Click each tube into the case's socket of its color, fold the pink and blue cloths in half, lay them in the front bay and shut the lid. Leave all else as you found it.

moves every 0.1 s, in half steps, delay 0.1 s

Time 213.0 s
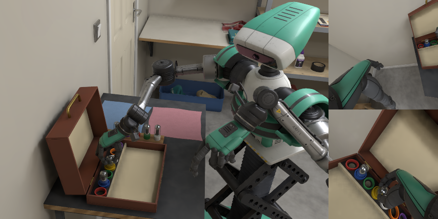C531 R460711500500600500401500485019t515529624i524562625m506564625r490543556l478542551e509659587 L540644422500600499591500541096t515512623i523394624m506394625r490460566l479461559e628645409

Rt500501500i500499500m500499500 L489544488t500489501i501514501m500511500
Rt500499500i500501500m500501500 L484566480t500489501i500514500m500512500
R501492502t500499500i500502500m500502500 L478580479t500488500i500511500m500512500
R501474502t500499499m500502499 L468588488500504500500t500488500i500512500m500512500
R500450500t500498500i500502500m500502500 L457586505500508500500t500487500i500513500m500512500
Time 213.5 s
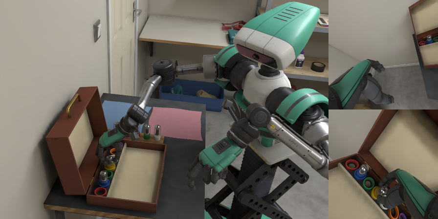C531 R460710500500600500401500485024t515526624i525565626m506566625r490543556l478542551e509659587 L537657418500600500591500541076t515500624i524411625m506407625r490460566l479461559e633648410

R501432502t500494500i500508500m500506500r500499504l501498502 L447572529501514502500t500487500i500512500m500512500
R504426509i499507500l501497503 L441556552501518502500t500489500i500505500m500512500
R520436533500492500500t500497500r500498507l500498505 L440540568498520501500t500491500i500505500m500505500
R536452560500486500500l500499504 L438526576498522501500t500498500m500505500e430522507
R546470582501482497500r500501503 L439518580500522500500t500497500
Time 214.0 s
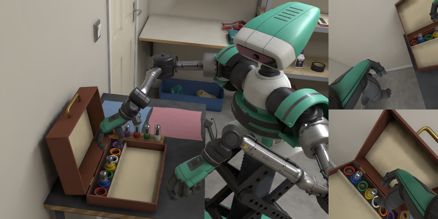C531 R462694503499600500401499483036t515521624i524572625m506572625r490541560l478539554e508652591 L522675427500600500596500528042t515482624i524425625m506425625r490460566l479461559e622656410

R553480592501480497500r500500502l501500502 L440516582500522500500
R557484594500478500500r500500502l501500502 L440518579501522502500t501489498i499505499m500506498r500500497l500499498
R559484593502478499500 L440520579501524502500t500498500i500501500m500501500r500500499l500499500
R559484593501480497500l500500502 L442518578499524503500t500501500i500499500l500500501
R557486594501480497500r500499501 L442518578498522501500r500500501
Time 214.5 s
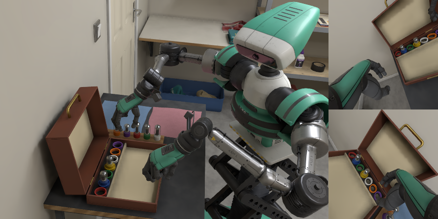C531 R476687527499600500406499465036t515521624i524572625m506572625r490541565l479539558e517650619 L505681448500600500600500507029t516474623i523430625m506430624r490460565l479461558e602661415

R555486591501478497500 L442518575500520500500r500500501
R551486586501480497500 L446518570501520502500e442504535
R542488568501484497500 L458512555501516502500
R530492547502488499500 L473508538501510502500
R516496523 L486506519501506502500
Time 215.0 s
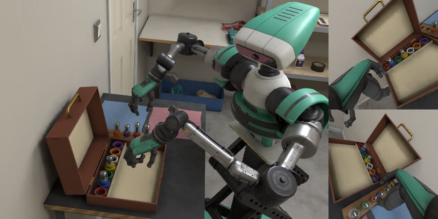C531 R490684550500600500414500450036t515521624i524572625m506572625r490540566l478539560e537646643 L491685467501600500599499488036t515478624i524428625m506428625r490460566l479461560e585663424

hold
R500500500499500498500
hold
hold
hold
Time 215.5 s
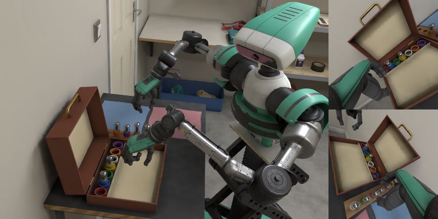C531 R491683553500600500415500447036t515521624i524572625m506572625r490540566l478539560e541645646 L489686470500600500599500486036t515478624i524428625m506428625r490460566l479461560e583664426

hold
B500500497
B499500488
B497500474
B496500461
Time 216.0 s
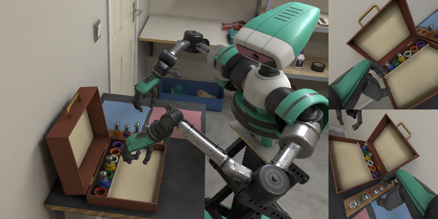C531 R492683555500600500414500449036t515521624i524572625m506572625r490540566l478539560e543645647 L487686473500600500599500483036t515478624i524428625m506428625r490460566l479461560e582664426

B495500450
B494500440
B493500432
B493500427
B493500425
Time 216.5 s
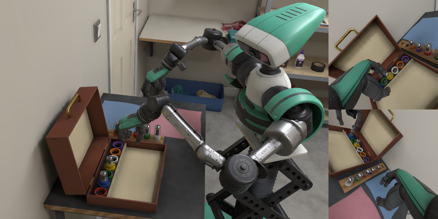C531 R501683583500600500405500469036t515521624i524572625m506572625r490540566l478539560e568645660 L479686503500600500593500462036t515478624i524428625m506428625r490460566l479461560e563664436

B493500426
B493500428
B493500433
B494500441
B495500452
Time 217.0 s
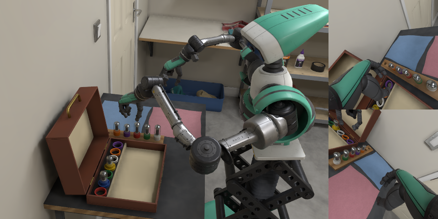C531 R521683612500600500400500495036t515521624i524572625m506572625r490540566l478539560e607645669 L478686541500600500579500439036t515478624i524428625m506428625r490460566l479461560e541664455

B496499463
B498499476
B499500489
hold
L498500497500500500500
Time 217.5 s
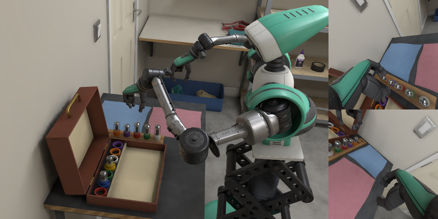C531 R530683622500600500400500505036t515521624i524572625m506572625r490540566l478539560e624645670 L481686555500600500573500432036t515478624i524428625m506428625r490460566l479461560e533664465

hold
hold
hold
L480510506500496500500
L456522510500494500500
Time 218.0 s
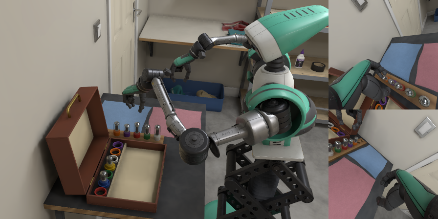C531 R530683622500600500400500505036t515521624i524572625m506572625r490540566l478539560e624645669 L480686555500600500573500432036t515478624i524428625m506428625r490460566l479461560e533664465

L435532515
L424536516500500500500
L431532513500504500500
L447524507501506502500
L471512503
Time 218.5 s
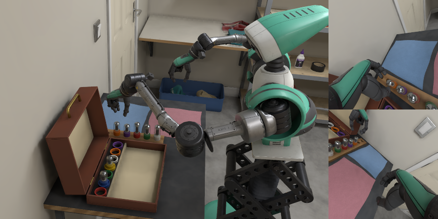C531 R530683622500600500400500505036t515521624i524572625m506572625r490540566l478539560e624645669 L463695558501600500573499432036t515478624i524428625m506428625r490460566l479461560e531664475

L490504500
hold
hold
L499520498
L499540496
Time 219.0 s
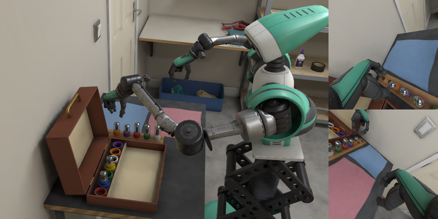C531 R530683622500600500400500505036t515521624i524572625m506572625r490540566l478539560e624645669 L461696558500600500573500431036t515478624i524428625m506428625r490460566l479461560e530665478

L499552496
L499554498
L500552500
L502546499e505512497
L502528499
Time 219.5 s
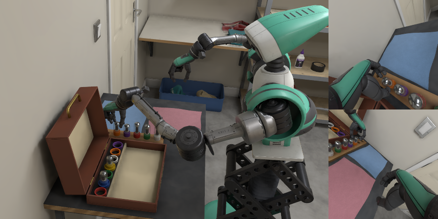C531 R530683622500600500400500505036t515521624i524572625m506572625r490540566l478539560e624645669 L460710558500600500573500431036t515478624i524428625m506428625r490460566l479461560e532670477

hold
L500500500
hold
Lt500498500i500502500m500503500
Lt500495500i500504500m500505500
Li500504500
Lt500496500i500504500m500505500
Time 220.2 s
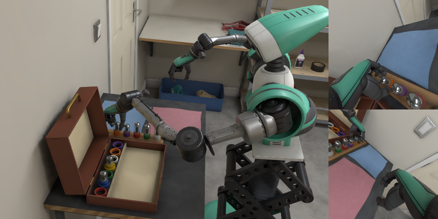C531 R530683622500600500400500505036t515521624i524572625m506572625r490540566l478539560e624645669 L460713558500600500573500431030t515476624i524430625m506432625r490460566l479461560e532671477

Lt500497500i500504500m500505500
Lt500497500i500504500m500505500
Lt500501500i500504500m501500500
Li500504500
Lt500498500i500499500m500502499
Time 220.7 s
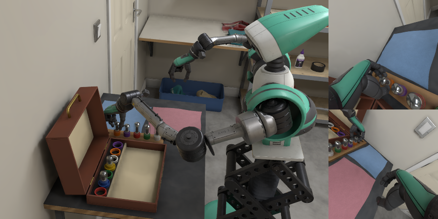C531 R530683622500600500400500505036t515521624i524572625m506572625r490540566l478539560e624645669 L460712558500600500573500431024t515474624i524436625m506435626r490460566l479461560e532671477

Lt501484496i499505498m499509497r500500498l500500499
Lt502474492i498510497m499513495r500500497l501500497
Lt502475492i498512497m500513495
L500496500r500500497l501499497
L500476500t501476492i499512496r500500497l501500497
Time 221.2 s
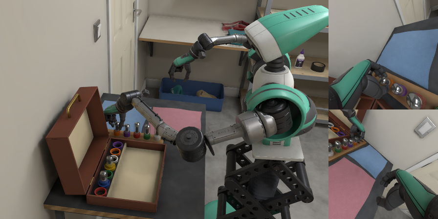C531 R530683622500600500400500505036t515521624i524572625m506572625r490540566l478539560e624645669 L460712558500600500573500431020t516472624i523436625m506437625r490460563l479461557e532671477

L500452500t502475491m499513494
L500428500t502474491r500500497l500500498
L504414499t502473490m499514494l500500498
L519414497498496501500i498512496r500499497l500500498
L537426490498490501500t502472490l500499498
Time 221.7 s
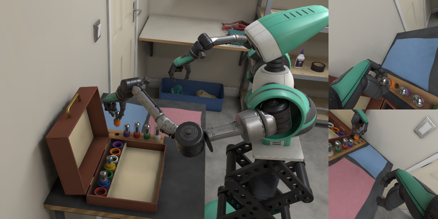C531 R530683622500600500400500505036t515521624i524572625m506572625r490540566l478539560e624645669 L461696558500600500573500432020t515472624i524437625m506437625r490460559l479461554e531666477

L544456468500480500500t503471488i497514495m499515493
L540484441501472497500t503467486i497515494m499517492r499499499
L514500418499468498500i497516494l500499499e520500433
L488502404499466498500r500499499e519494436
L475502399499466498500r500499499l500499499e521494442
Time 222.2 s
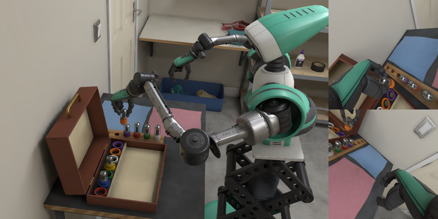C531 R530683622500600500400500505036t515521624i524572625m506572625r490540566l478539560e624645669 L468688544499600500587501450020t516471624i524437625m506437625r490459557l478459552e533663464

L473506403499470498500
L478524421500476500500
L483548444500482500500r500499499
L491556470500490500500
L496552491
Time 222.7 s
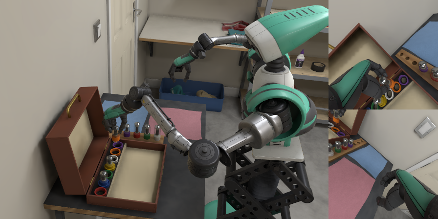C531 R530683622500600500400500505036t515521624i524572625m506572625r490540566l478539560e624645669 L463695523500600500596500471020t516471624i524437625m506437625r490458556l478458551e539665452

L500532500
hold
hold
hold
hold
L500514500
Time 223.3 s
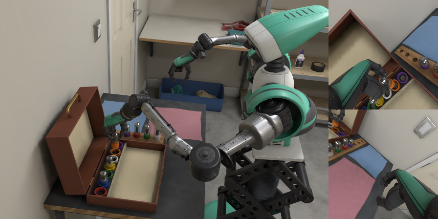C531 R530683622500600500400500505036t515521624i524572625m506572625r490540566l478539560e624645669 L463701522500600500596500472020t516471624i524437625m506437625r490457556l478458551e541667451

L498528501
L500534500
L500532500
L500528500
L503524501
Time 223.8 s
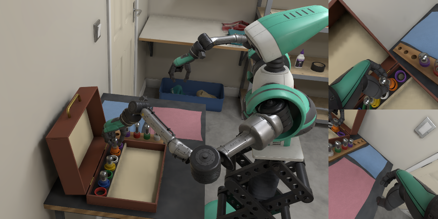C531 R530683622500600500400500505036t515521624i524572625m506572625r490540566l478539560e624645669 L462708522500600500596500471020t516471624i524437625m506437625r490457556l478458551e541670451

L502520499
L500520500
L500528500
L500532500
L500532500
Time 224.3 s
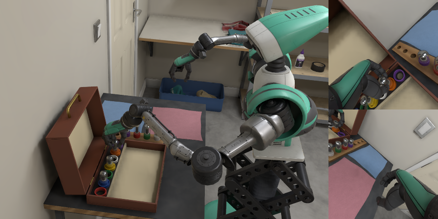C531 R531683621500600500400500505036t515521624i524572625m506572625r490540566l478539560e624645669 L463710522498600500596502471019t515471624i524437625m506437625r490457556l478458551e542671451

hold
hold
L499514498e499496498
L499500498e496490498
L500496500
L500494500
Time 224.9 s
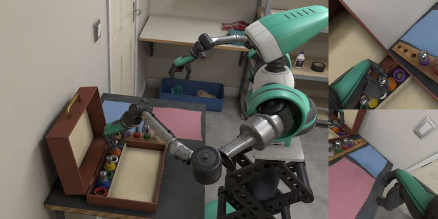C531 R530683622500600500400500505036t515521624i524572625m506572625r490540566l478539560e624645669 L463710522499600500596501471020t515472624i524437625m506437625r490457556l478458551e542670451

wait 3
Lt503474491i498512496m499513495
Lt501491498i499504499m500505499
Lt500501500i500499500m500499500
Lt500501500i500499500
Lt500501500i500498500m500498500
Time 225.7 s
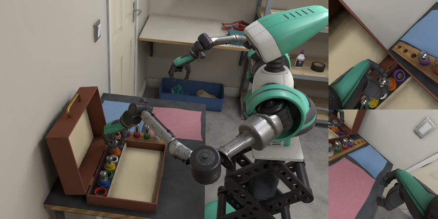C531 R530683622500600500400500505036t515521624i524572625m506572625r490540566l478539560e624645669 L463710522500600500596500471023t515474624i524436625m506436626r490457556l478458551e542670451

Lt500501500i500498500m500498500
Lt500504500i500494500m500494500r500501502l500501501
Lt500505499i500494500m500493499r500503503
Lt500504500i500495500m500495500r500502506l501502505
Lt500501500r500501504
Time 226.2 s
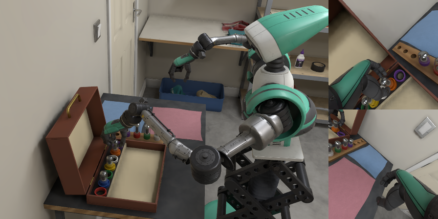C531 R530683622500600500400500505036t515521624i524572625m506572625r490540566l478539560e624645669 L463709522499600500596500471034t515479624i524430625m506429625r490460558l478459552e541670451

Lm500499500r500500503
Li500499500r500500502l500500502
L500496500r500500502l500500502
L500478500r500500502
L501458502r500500502l500500502
L503442508500502500500r500500502
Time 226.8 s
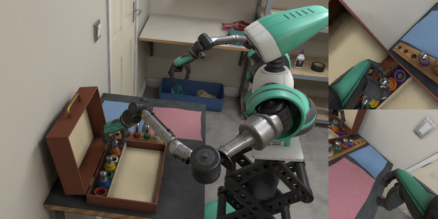C531 R530683622500600500400500505036t515521624i524572625m506572625r490540566l478539560e624645669 L462708522500600500596500471036t515479624i524428625m506428625r490460563l479461557e541669451

L506438520500508500500r500500502l500500502
L514460546500518500500
L519488571499528498500
L522504582499534498500
L523508584500534500500
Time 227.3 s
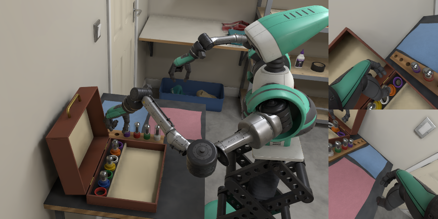C531 R530683622500600500400500505036t515521624i524572625m506572625r490540566l478539560e624645669 L465697532500600500592500460036t515479624i524428625m506428625r490460566l478461560e538666456

L523510584501532502500e485502542
L522508579501532502500
L519506564500526500500
L514504549502520499500
L506502527
